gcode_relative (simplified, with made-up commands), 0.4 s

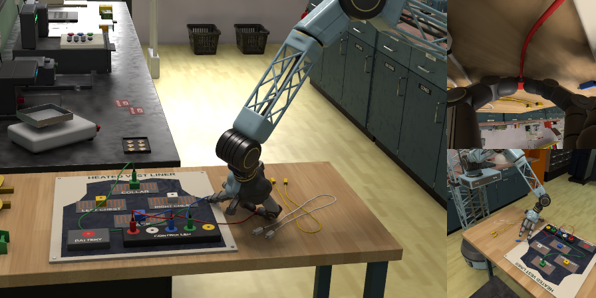R 718 -72 867, -32 -46 -83, 69 -71 12, 6, tips 0 -17 156, 30 127 154, 0 13 159, -30 119 162. Base. Camera 1180 1562 1701, -20 -91 -36, -98 20 4

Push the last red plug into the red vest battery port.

G91 G1 X0.2 Y-0.6 Z6.4 A0.0 B0.0 C0.0 S0.0
M100 (thumb) 0.0 3.1 -0.9
M100 (index) 0.0 -4.4 3.4
M100 (middle) 0.0 -2.8 -1.1
M100 (ring) 0.0 -8.9 7.4
